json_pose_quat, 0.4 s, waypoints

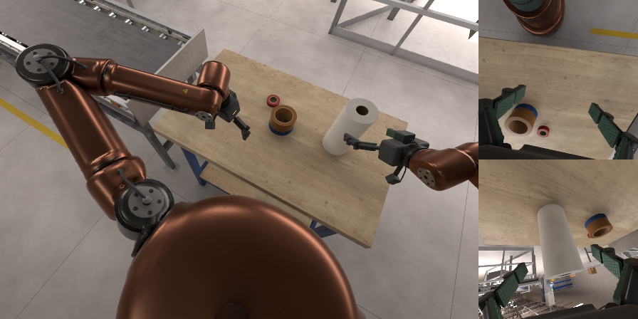R 629 -143 203, 60 47 -64, -61 79 0, 138. L 453 290 149, 18 -3 -98, 15 99 0, 138. Camera 78 31 821, 37 22 -90, 50 -86 0
{"right": {"position": [0.629, -0.143, 0.203], "rotation": [0.400, -0.293, 0.857, 0.139], "gripper": 0.138}, "left": {"position": [0.453, 0.290, 0.149], "rotation": [0.090, 0.073, 0.993, -0.007], "gripper": 0.138}}

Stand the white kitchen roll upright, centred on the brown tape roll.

{"right": {"position": [0.700, -0.090, 0.129], "rotation": [0.398, -0.295, 0.858, 0.136]}, "left": {"position": [0.452, 0.292, 0.149], "rotation": [0.087, 0.073, 0.994, -0.006]}}
